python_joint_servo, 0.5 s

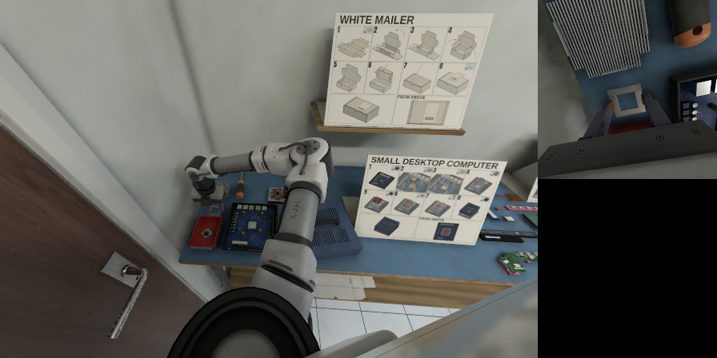R joints 41 99 -108 105 -86 71 81, 727 69 14, 0 -1 -100, -34 -94 0, 53. Torso joints 676. Base. Head -16 45. Camera 248 -23 621, 68 -20 -71, -28 -96 0
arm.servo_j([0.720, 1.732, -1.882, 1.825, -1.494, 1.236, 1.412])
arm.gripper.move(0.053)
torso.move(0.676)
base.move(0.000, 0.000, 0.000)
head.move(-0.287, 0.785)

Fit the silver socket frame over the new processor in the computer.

arm.servo_j([0.829, 1.827, -1.785, 1.928, -1.404, 1.289, 1.394])
arm.gripper.move(0.043)
head.move(-0.285, 0.785)
